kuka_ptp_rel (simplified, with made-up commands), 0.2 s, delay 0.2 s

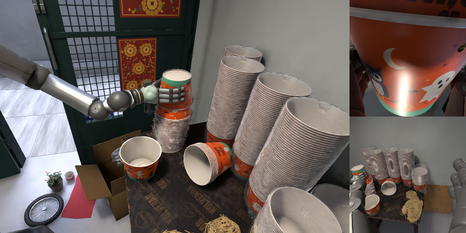R joints 51 23 -3 144 -84 -20 -161, 466 -12 644, 56 82 -8, 83 -56 0, 126, tips 0 -75 145, 23 74 147, 0 74 147, -23 74 147. L joints -31 40 17 103 53 -28 -56, 400 763 326, 49 87 5, -87 49 -1, 122, tips 0 75 145, 23 -70 148, 0 -66 146, -23 -63 147. Torso joints 793. Camera 738 102 716, -35 73 -59, 87 48 8

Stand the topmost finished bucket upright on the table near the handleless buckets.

R: PTP_REL {A1 -0.12, A2 0.00, A3 0.06, A4 -0.12, A5 0.05, A6 0.03, A7 -0.20}
L: PTP_REL {A1 -7.85, A2 1.58, A3 5.56, A4 -0.44, A5 -7.10, A6 6.97, A7 8.86}
L: GRIP(108.2)
L: SET_thumb({thumb_x 0.0, thumb_y 1.2, thumb_z -0.1})
L: SET_middle({middle_x 0.0, middle_y -1.6, middle_z -0.3})
